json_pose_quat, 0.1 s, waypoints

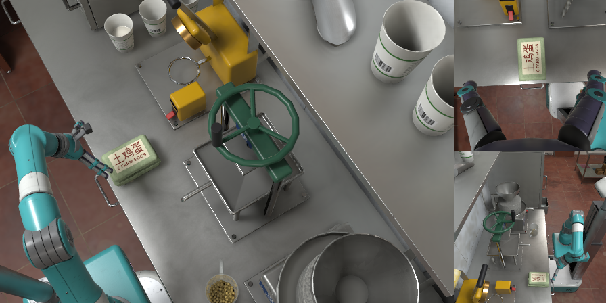R 255 401 212, 56 -1 -83, -1 -100 0, 106, tips 0 -83 109, 10 83 111, -10 86 108. Camera 282 -214 1476, 20 31 -93, 86 -52 1
{"arm": {"position": [0.255, 0.401, 0.212], "rotation": [0.002, 0.956, -0.003, 0.295], "gripper": 0.106, "thumb": [0.000, -0.083, 0.109], "index": [0.010, 0.083, 0.111], "middle": [-0.010, 0.086, 0.108]}}

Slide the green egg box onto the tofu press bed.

{"arm": {"position": [0.256, 0.401, 0.173], "rotation": [0.000, 0.955, -0.001, 0.295], "thumb": [0.000, -0.066, 0.120], "index": [0.010, 0.070, 0.119], "middle": [-0.010, 0.082, 0.112]}}
